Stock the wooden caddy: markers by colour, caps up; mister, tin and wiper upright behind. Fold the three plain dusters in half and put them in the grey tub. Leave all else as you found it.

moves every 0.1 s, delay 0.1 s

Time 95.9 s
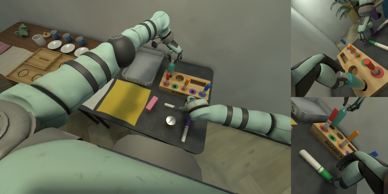C561 R549646317497600501536500593030t512518605i517561605m503561605e607581263 L533617373500600500405500531013t512475605i518450606m503448605e477559321 E517557

R498509500
hold
R499500499
hold
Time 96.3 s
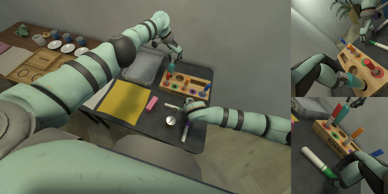C561 R549650317497600501536500593030t512518605i517561605m503561605e606584262 L533617373500600500405500531013t512475605i518450606m503448605e477559321 E517557

Lt504482494i498513495m501506497
hold
hold
R499503499
R499508499
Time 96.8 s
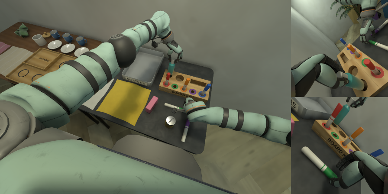C561 R549650317496600501536500593030t512518605i517561605m503561605e606584262 L533617373500600500405500531013t514475605i517450606m503449605e477559321 E517557

R500509499
R500509499
R499507499 Lt501481494m501505498
R499505499
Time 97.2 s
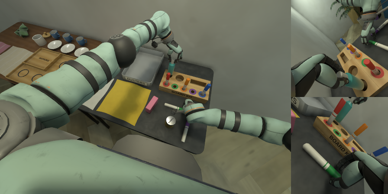C561 R549654317497600501536501593030t512518605i517561605m503561605e605586262 L533617373500600500405500531013t514475605i517450606m503449605e477559321 E517557

hold
hold
hold
Rt500506500i500496500m500496500
Lt500481493
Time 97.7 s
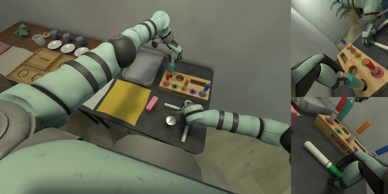C561 R548656317497600501536500593030t512518605i517561605m503561605e604587262 L533617373500600500405500531013t514475605i517450606m504449605e477559321 E517557

Ri500496500m500496500
Rt500505500i500496500m500495500
Rt500504500i500496500
Rt500505500i500496500m500495500
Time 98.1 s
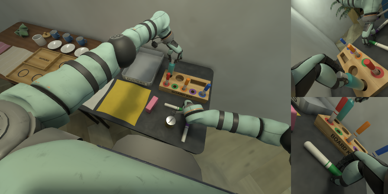C561 R548656317497600501536500593021t512523605i517557605m503557605e604587262 L533617373500600500405500531013t513475605i517450606m504449605e477559321 E517557

Rt500500499i500498500m501500500
Rt501506498m500499499
Rt501511497i500495499m500498499
Rt501515495i500493497m500496498
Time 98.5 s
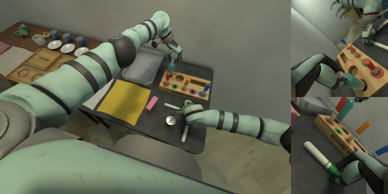C561 R548656317497600501536500593017t513525604i517554605m504555605e604587262 L533617373500600500405500531013t513475605i517450606m504449605e477559321 E517557

Rt501513496i500492497m500495498
Ri500491497m500494498
hold
hold
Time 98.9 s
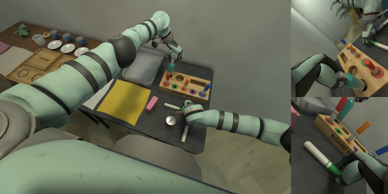C561 R548656317497600501536500593014t513527604i518554605m503554605e604587262 L533617373500600500405500531013t513475605i517450606m504449605e477559321 E517557

R499494499t501513496i499492498
R499488499
R499482500e504490505
R499476500e505487506
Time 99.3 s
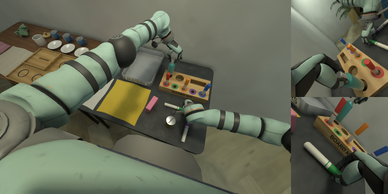C561 R548655317496600501536500593014t513527604i518553605m503554605e605586261 L533617373500600500405500531013t513475605i517450606m504449605e477559321 E517557

R498470500e505486505
R497465501501499499500e505485506 Le503500499
R497461502502497496500e502483510
R495461504503495492500 Le499501500
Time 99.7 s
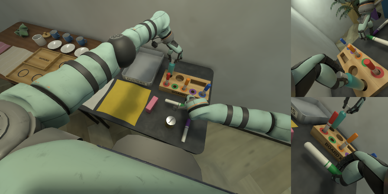C561 R548642317497600502535499594014t513527604i517553605m503554605e607580264 L533617373500600500405500531013t513475605i517450606m504449605e477559321 E517557

R494470506504493490500
R494482507504491489500
R495488507505491488500
R495491507506491487500
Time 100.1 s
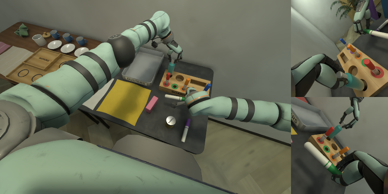C561 R546629320510599508524490596014t513527604i517553605m503554605e606574269 L533617373500600500405500531013t513475605i517450606m504449605e477559321 E517557

R495493506505491487500
R495492506505491488500
R495492506505491488500
R496492506506491488500
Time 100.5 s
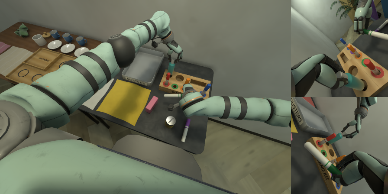C561 R545626323525595517510480598014t513527604i517553605m503554605e602573273 L533617373500600500405500531013t513475605i517450606m504449605e477559321 E517557

R495493506506491488500
R495493506505491488500e493491510
R496493506505491488500
R496492507505491488500
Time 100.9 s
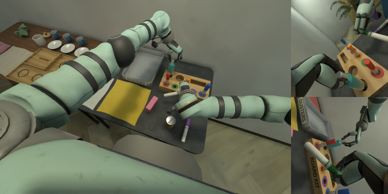C561 R544623327541586531490471595014t513527604i517553605m503554605e599571277 L533617373500600500405500531013t513475605i517450606m504449605e476559321 E517557

R496492506505491488500
R496493506505490488500
R496493506505490488500
R496493506506491488500
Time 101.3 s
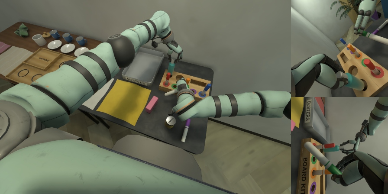C561 R543620331551574544470468590014t513527604i517553605m503553605e596567280 L533617373500600500405500531013t513475605i517450606m504449605e476559321 E517557

R496493506506491488500e492487509
R496493506505491488500
R497493506505491488500
R497493506505491488500
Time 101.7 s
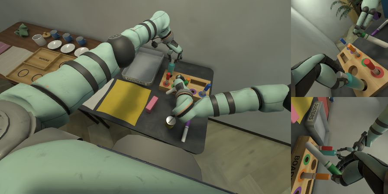C561 R541617335556560557452468581014t513527604i517553605m503553605e594562283 L533617373500600500405500531013t513475605i517450606m504449605e477559321 E517557

R497493506505491488500
R497493506505491488500
R497493506505491488500
R497493506505491488500e491485507
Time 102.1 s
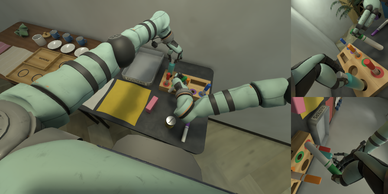C561 R540614338557544569435472571014t513527604i517553605m503553605e591558286 L533617373500600500405500531013t513475605i517450606m504449605e477559321 E517557

R497493506505491488500e491484507
R497493506505491488500e491485506
R498493507505491488500
R498493507505491488500
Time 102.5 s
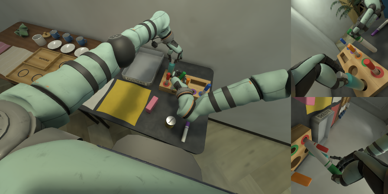C561 R539611342553528580422481559014t513527604i517553605m503553605e588551288 L533617373500600500405500531013t513475605i517450606m504449605e477559321 E517557

R498494506505491488500
R498494505505492489500
R498495506504493491500
R499500506503494492500
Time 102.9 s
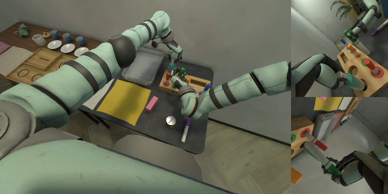C561 R538608345545512588412492547014t513527604i517553605m503553605e585546290 L533617373500600500405500531013t513475605i517450606m504449605e477559321 E517557

R500508505503495493500
R501515505502497496500e499516500
R502517505
R502515503
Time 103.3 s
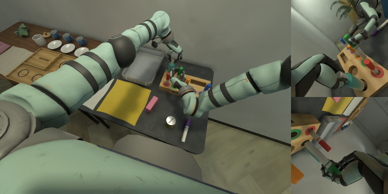C561 R538612349540504592408499540014t513527604i517553605m503553605e583548291 L534617373500600500405500531013t513475605i517450606m504449605e477559321 E517557

R501510501
R500507500e501509499
R499503500500499499500e502506498 Le499501500
hold
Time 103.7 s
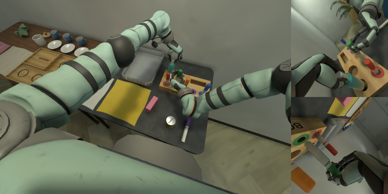C561 R539618350540504592408498540014t513527604i517553605m503553605e583553290 L533617373500600500405500531013t513475605i517450606m504449605e476559322 E517557

R500498499500500500500
hold
hold
Rt500512496m501496499
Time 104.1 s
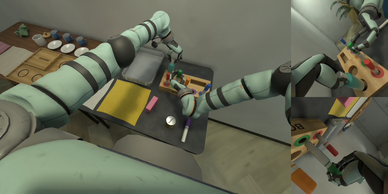C561 R539618350539504592408499539014t513527604i517553605m503553605e583554290 L533617373500600500405500531013t513475605i517450606m504449605e477559321 E517557

R500500499
R501504499
R501507499
R501509499
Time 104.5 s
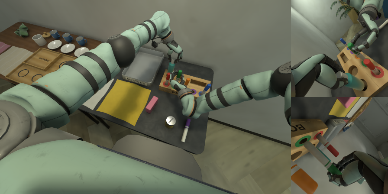C561 R539619350539504592408499539014t512527604i517553605m504554605e583555290 L533617373500600500405500531013t513475605i517450606m504449605e477559321 E517557

R500510499
R499510499
R499510499
R500509499e501514496
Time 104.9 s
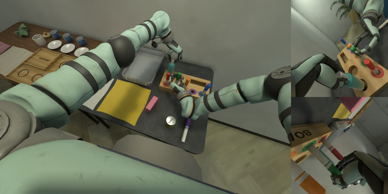C561 R539624350539504592408499539014t512527604i517553605m504554605e583559289 L533617373500600500405500531013t513475605i517450606m504449605e477559321 E517557

R500509498 Le500500500
R500507498
R499504499
R499501499
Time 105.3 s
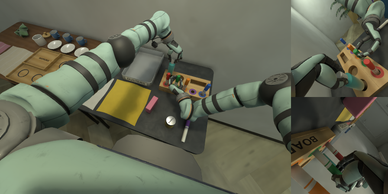C561 R539629350539504592408499539014t512527604i517553605m504554605e583564288 L533617373500600500405500531013t513475605i517450606m504449605e477559321 E517557

hold
R500498499
hold
hold
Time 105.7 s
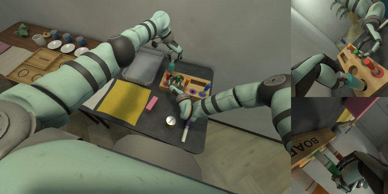C561 R539629350539504592408499539014t512527604i517553605m504554605e583565288 L533617373500600500405500531013t513475605i517450606m504449605e477559321 E517557

Rt501509498i500494498m500497499
Rt500503499i500498499m500499499
Rt500499500i500501500m500501500
Rt500499500i500502500m500502500
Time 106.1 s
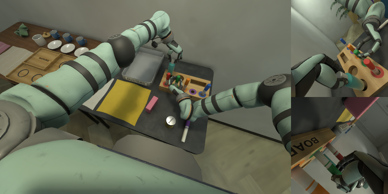C561 R539629350539504592408499539015t512526604i517554605m504554605e583565288 L533617373500600500405500531013t513475605i517450606m504449605e477559321 E517557

Rt500499500i500502500m500502500
Rt500498500i500502500m500503500
Rt500495500i500504500m500504500
Rt500495500
hold
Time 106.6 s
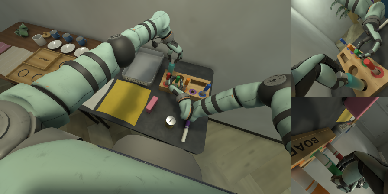C561 R539629350539504592408499539021t512523604i517557605m504558605e583565288 L533617373500600500405500531013t513475605i517450606m504449605e477559321 E517557

hold
hold
hold
R498494495t501498500i500501500m500501500
R496488489
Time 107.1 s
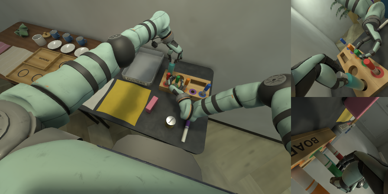C561 R539629350539504592408499539027t512520604i517559605m504560605e583565288 L533617373500600500405500531013t513475605i517450606m504449605e477559321 E517557

R494482485
R493480481499500500500
R495482477495500502500
R498485476490500505500e512481498
